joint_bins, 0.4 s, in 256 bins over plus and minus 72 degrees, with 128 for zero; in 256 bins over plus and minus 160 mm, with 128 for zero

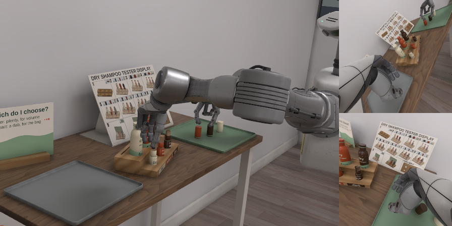R joints 28 62 -32 137 40 -78 82, 563 -234 942, 6 33 -94, 99 -15 1, 38, tips 14 24 134, 25 77 135, 7 78 135, -11 44 71. L joints 80 102 -80 136 86 -41 17, 529 330 1036, 6 3 -100, -77 64 -2, 31, tips 15 -27 134, 26 -74 135, 7 -74 135, -11 -44 71. Torso joints 679. Base. Camera -22 1462 1497, 39 -88 -28, -90 -42 7

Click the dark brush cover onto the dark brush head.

126 153 132 117 155 150 71 93 128 128 128 128 128 128 128 128 128 128 128 128 125 141 129 132 116 120 162 76 128 128 128 128 128 128 128 128 128 128 128 128 128 128 128 128
